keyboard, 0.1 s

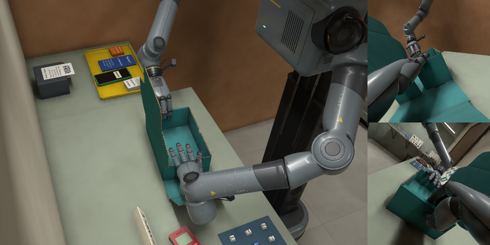R -19 918 966, 10 94 -31, 27 -33 -90, 8, tips 17 38 121, 25 63 124, 6 63 124, -13 42 61. L 76 966 736, 3 86 50, 34 46 -82, 27, tips 59 -103 74, 33 -140 100, 6 -153 101, -22 -144 98. Base. Camera 979, 4 70 71, 100 -5 0

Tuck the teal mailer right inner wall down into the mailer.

R> w1 k1 x8 thumb 0 1 0 middle 0 -2 0 L> x2 thumb 1 0 0
